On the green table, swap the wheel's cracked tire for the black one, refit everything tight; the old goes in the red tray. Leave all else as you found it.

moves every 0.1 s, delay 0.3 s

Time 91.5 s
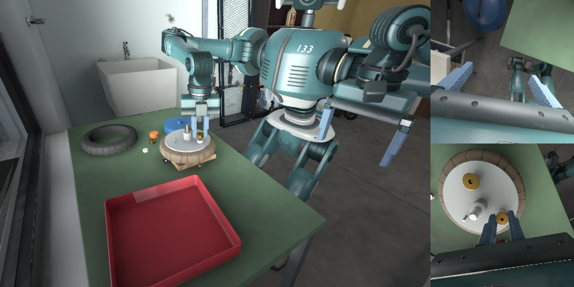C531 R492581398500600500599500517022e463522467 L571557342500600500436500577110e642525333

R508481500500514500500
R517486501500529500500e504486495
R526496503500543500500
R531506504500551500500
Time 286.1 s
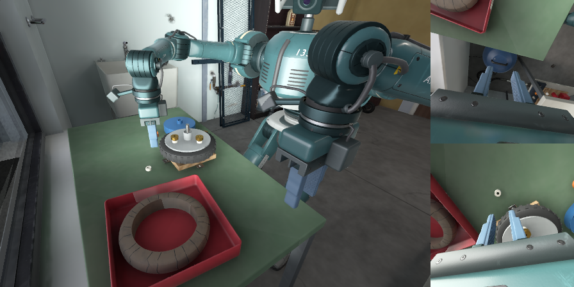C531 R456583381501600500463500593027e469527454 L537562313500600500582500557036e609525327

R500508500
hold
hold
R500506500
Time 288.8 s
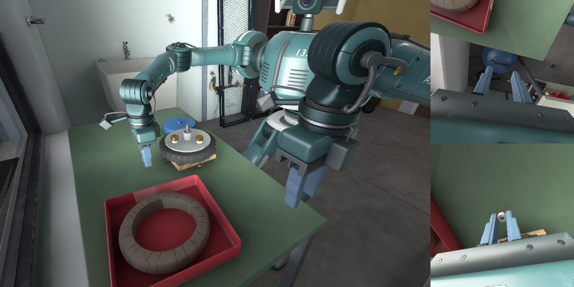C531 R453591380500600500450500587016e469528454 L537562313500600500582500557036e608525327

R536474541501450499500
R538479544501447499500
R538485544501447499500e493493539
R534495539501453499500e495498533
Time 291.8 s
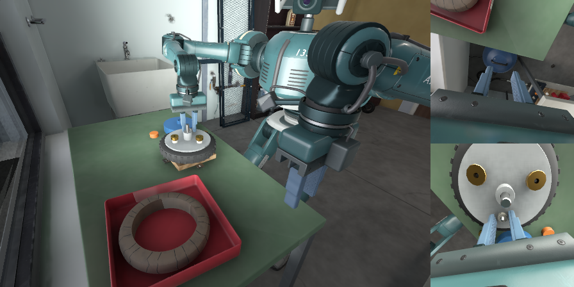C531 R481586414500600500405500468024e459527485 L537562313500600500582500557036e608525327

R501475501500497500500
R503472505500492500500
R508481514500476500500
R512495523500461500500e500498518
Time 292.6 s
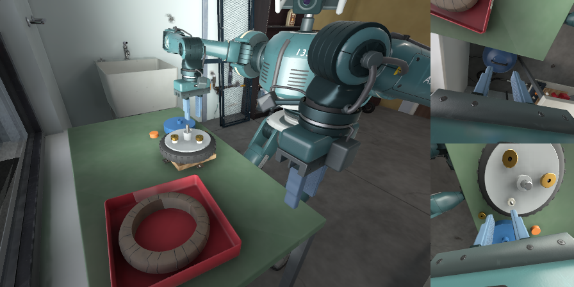C531 R486576423500600500433500425032e459523493 L537562313500600500582500557036e608525327

R514526525500456500500
R511533520501466500500
R506530512501480499500
R503521504e500507503
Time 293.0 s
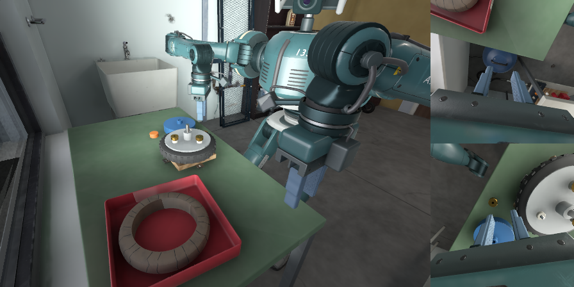C531 R492584435500600499499499400032e460529503 L537562313500600500582500557036e609525327

R501511500500499500500e500502498
R500503499e500499498
hold
hold
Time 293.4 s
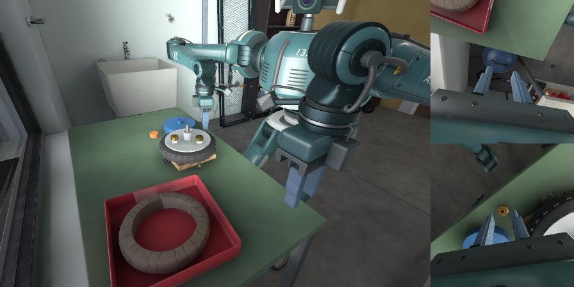C531 R494593438500600500517500401032e460533505 L537562313500600500582500557036e609525327

R500507500
R500514500
R500518501
R500516501
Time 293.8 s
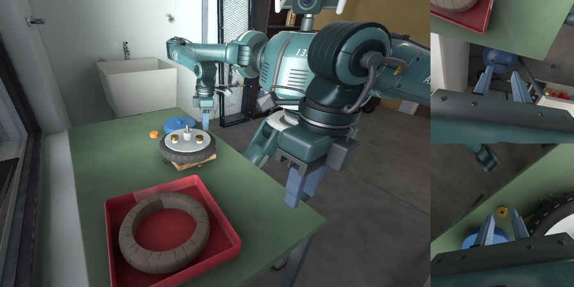C531 R494594438500600500517500401032e460533504 L537562313500600500582500557036e609525327

R500510500
hold
hold
R500500500500500500468
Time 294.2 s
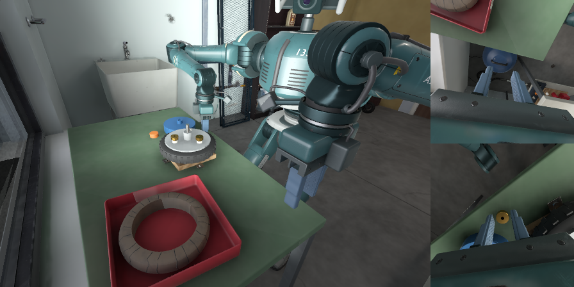C531 R494601438500600500517500401032e460536504 L537562313500600500582500557036e609525327

hold
hold
hold
hold
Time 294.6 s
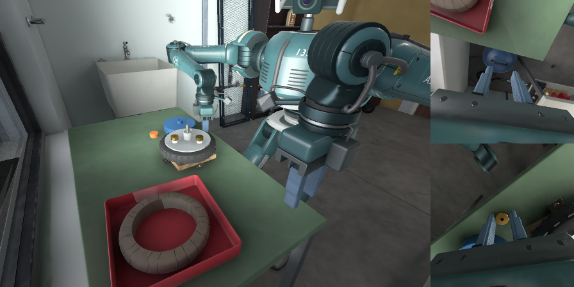C531 R494601438500600500517500401023e460536504 L537562313500600500582500557036e609525327

hold
R500493500
R499483499500498500500
R496469494500490500500
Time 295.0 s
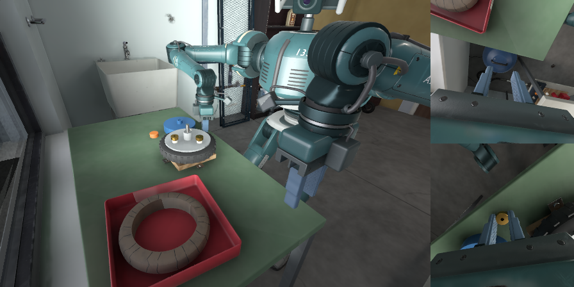C531 R494601438500600500517500401022e460536504 L537562313500600500582500557036e609525327

R493459488500480500500
R489458479500466500500
R485463472500454500500
R484471470500449500500e499485475
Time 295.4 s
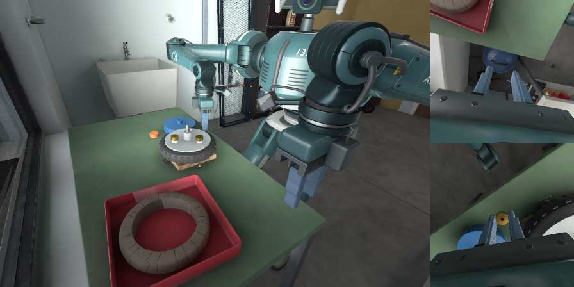C531 R492589435500600500531500405022e460531503 L537562313500600500582500557036e609525327

R483477469500448500500
R483484470500449500500
R485489472500452500500
R489496480500465500500
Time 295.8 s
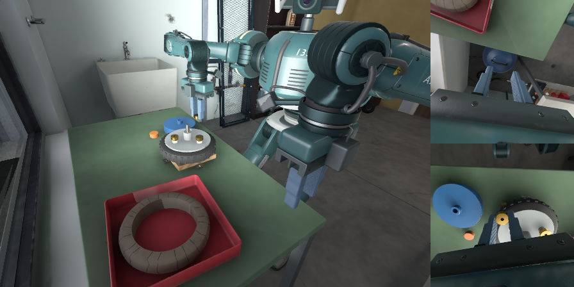C531 R486575423500600500586500448022e459525493 L537562313500600500582500557036e608525327

R494500488500479500500
R497501495500490501500
hold
R500500500499500500500
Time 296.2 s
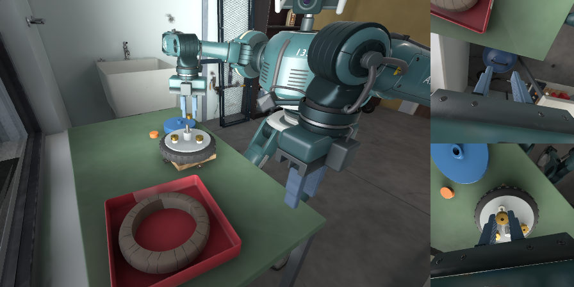C531 R481573414501600501600499498022e459525485 L537562313500600500582500557036e609525327

hold
hold
R500506501500495500500
R500513501501490500500
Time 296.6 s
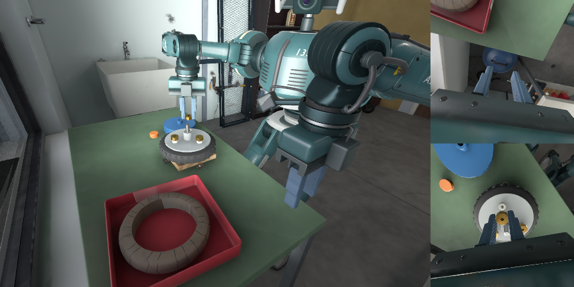C531 R481573413500600500600500501022e459525485 L537562313500600500582500557036e609525327

R500518501501491500500
R500519500500494500500
R500516500
R500512500500499500500
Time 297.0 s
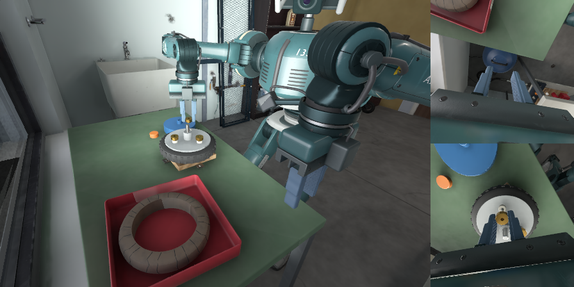C531 R481577414500600501599500511022e459528485 L537562313500600500582500557036e609525327

R500506500
hold
hold
R500501500499523500500e500498502
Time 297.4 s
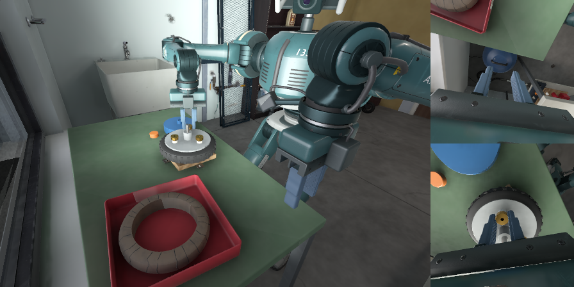C531 R481582414500600500599500514022e459530485 L537562313500600500582500557036e609525327

R500502500499546500500
R500502500500556501500
R500502500500557500500e500498500
R500501500500557500500
R499501500500558501500
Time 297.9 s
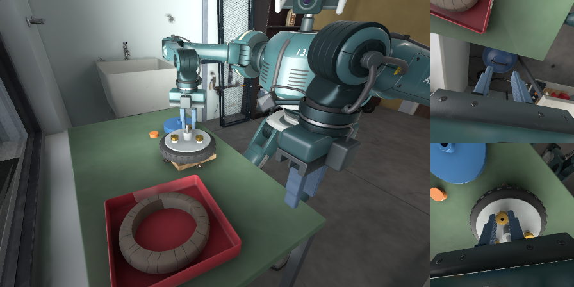C531 R481582414500600500596500472022e459530486 L537562313500600500582500557036e609525327

R499501500500558501500
R499501500500558501500e500497501
R499501500500557500500
R500501500500556500500
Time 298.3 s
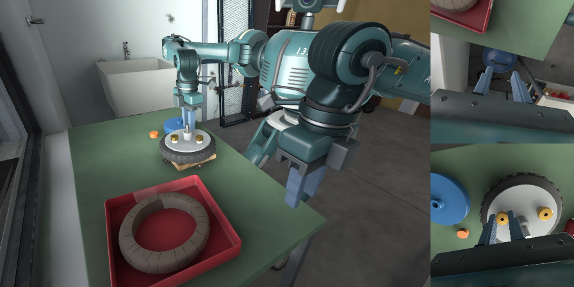C531 R481582414500600500544500410022e459529486 L537562313500600500582500557036e609524327

R500501501500557501500
R500501501500557501500e500497501
R500501501501557500500
R500501501501557500500
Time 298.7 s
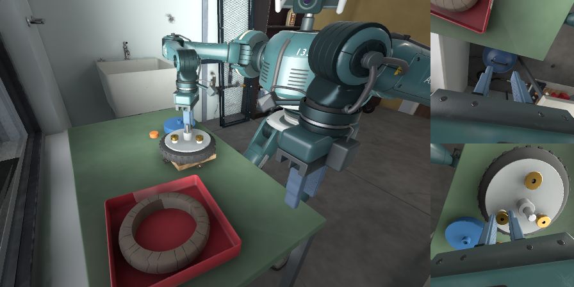C531 R481582414500600499462500407022e459528486 L537562313500600500582500557036e609524327

R500501501500557501500e500497501
R500501501500557500500
R500501501501557500500
R500501501501557500500e500497500
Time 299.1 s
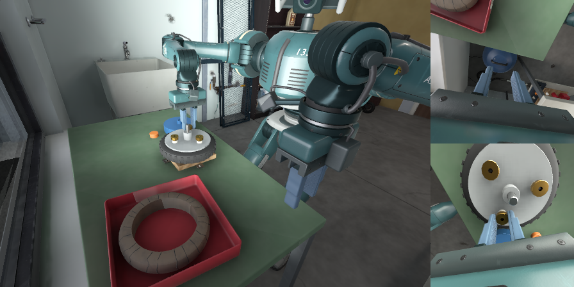C531 R481582414500600500406500466022e459527486 L537562313500600500582500557036e609524327

R500501501500557500500
R501501501501557501500
R501501501501557500500
R501501501500556500500e501495499
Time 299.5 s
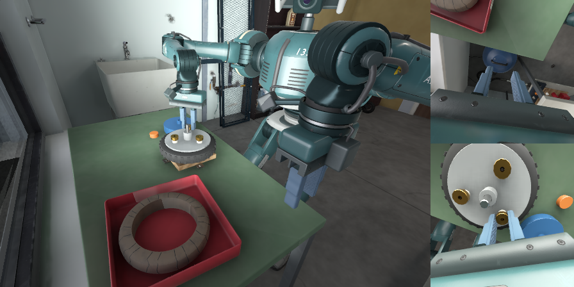C531 R481582414500600499412501547022e459526486 L537562313500600500582500557036e609524327

R501501500500556500500
R501501500500557500500
R500501500500556500500
R500501500500557500500
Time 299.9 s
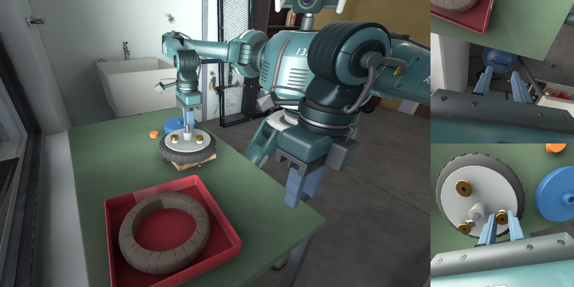C531 R481582414500600499476500597022e459525486 L537563313500600500582500557036e609525327

R500501500500557500500e501494499
R500501500500553500510
R500501500501533500509
R500501500501512500500
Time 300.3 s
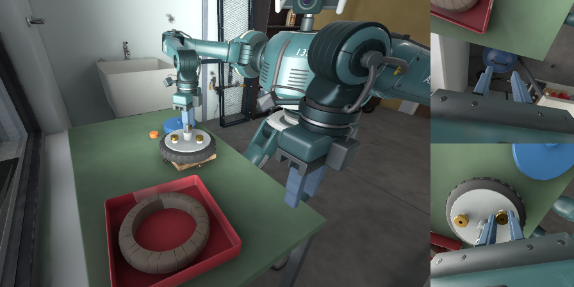C531 R481583414500600500556500583022e460524486 L537562313500600500582500557036e609525327

hold
R500499500500496500500
R500499500499477500500
R500500500499456500500
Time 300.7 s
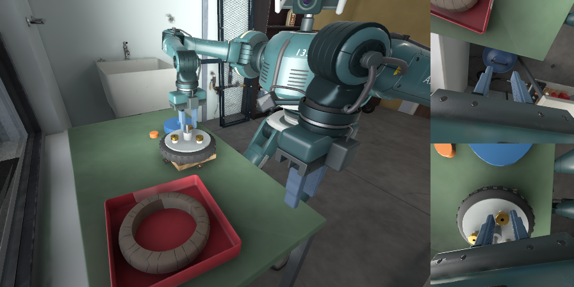C531 R481583414500600500584499554031e460523485 L537562313500600500582500557036e609525327

R500500500500446500500
R500500500501443500500
R500500499500443500500
R500500500500443499500
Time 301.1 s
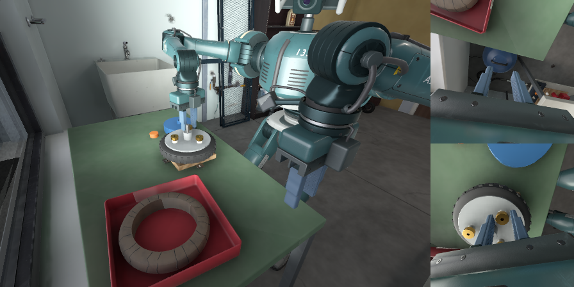C531 R481583414500600500554500584031e460524486 L537562313500600500582500557036e608525327

R500500501500443499500e500500501
R500500500500444500500
R500499500500444500500
R501500500500444500500
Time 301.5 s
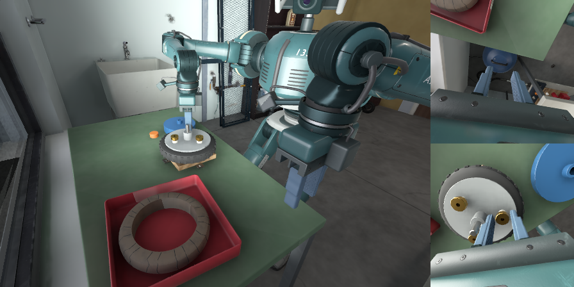C531 R481583414500600500473500596031e459526486 L537562313500600500582500557036e609525327

R500500500500443499500
R500500500500443499500
R500500500500443500500e500500500
R500500500500443500500
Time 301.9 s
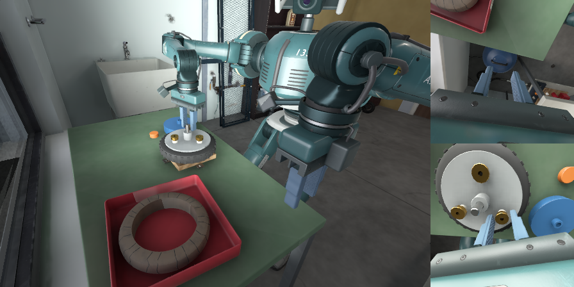C531 R481583414500600500411500545031e459527486 L537562313500600500582500557036e609525327

R500500500500443500500
R500500500500444499500
R500500500500444499500
R500500500500444500500e500498501
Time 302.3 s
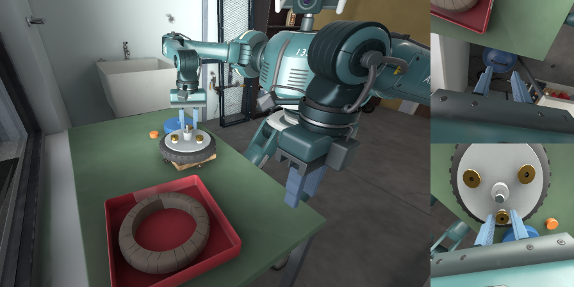C531 R481582414500600500407500463031e459528486 L537562313500600500582500557036e609525327

R500500500500443500500
R500500500500443499500
R500500500500443499500
R500500500500444500500
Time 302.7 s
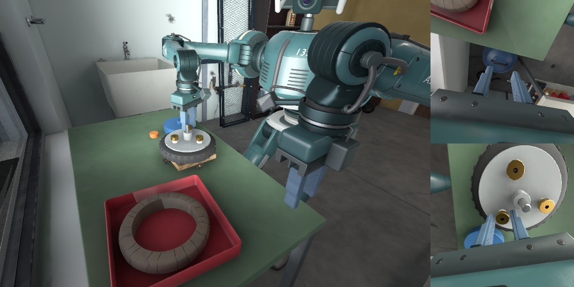C531 R481583414500600500464500407031e459528486 L537563313500600500582500557036e609525327

R500500500500443500500
R500500500500443500500
R500500500500443500500e500500500
R500500500500443500500
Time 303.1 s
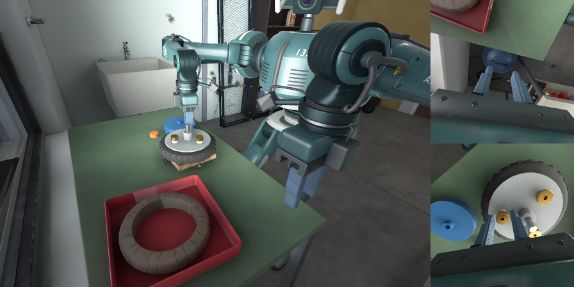C531 R481582414500600500545500411031e459529486 L537562313500600500582500557036e609525327

R500500500500444500500
R500501500501447500500
R500500500501466500500
hold
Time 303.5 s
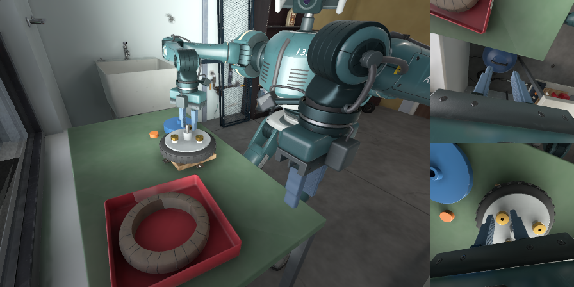C531 R481582414500600500597500474031e459530486 L537562313500600500582500557036e609524327

hold
R500500500500500500469
hold
hold
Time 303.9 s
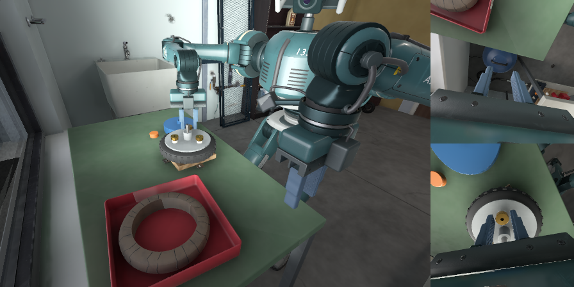C531 R481582414500600500599500514031e459530485 L537562313500600500582500557036e609525327

hold
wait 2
R500500500500524500500e500496501
R500500500499547500500
R500500500500556500500
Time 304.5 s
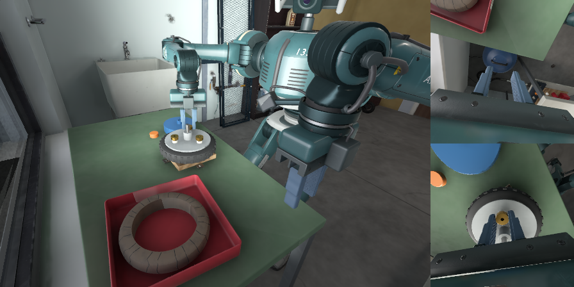C531 R481582414500600500599500515023e459530485 L537562313500600500582500557036e609525327

R500500500500556500500
R500500500500557501500
R500500500500557501500e500496501
R500500500500557501500
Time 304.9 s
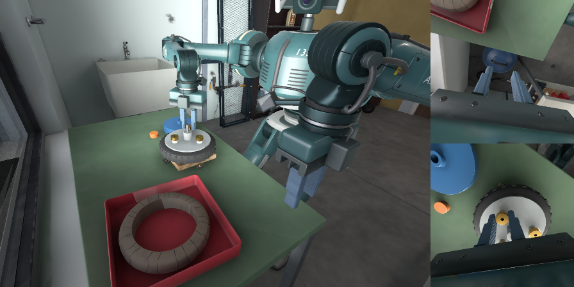C531 R481583414500600500588500452023e459530486 L537562313500600500582500557036e609525327

R500500500500557501500
R499500500500557501500
R499500500500556500500
R500500500500556500500e500496501
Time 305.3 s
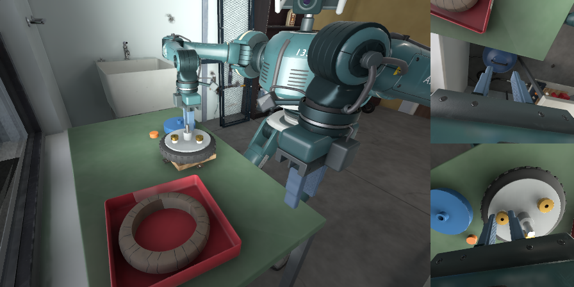C531 R481583414500600500523500403023e459529486 L537562313500600500582500557036e609525327

R500500501500557500500
R500500501500557500500
R500500501501557500500
R500500501501557501500
